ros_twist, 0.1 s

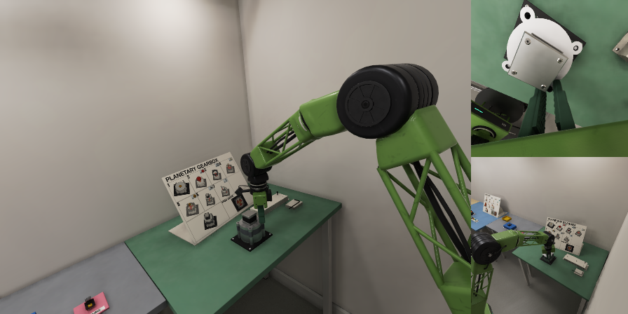R 794 92 68, 0 0 -100, 88 -47 0, 14. Camera 112 462 548, 89 -38 -26, -42 -90 -11

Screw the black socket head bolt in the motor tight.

twist: {linear: {x: -0.018, y: 0.017, z: 0.004}, angular: {x: 0.00, y: 0.00, z: 0.00}}
gripper: {position: 0.014}
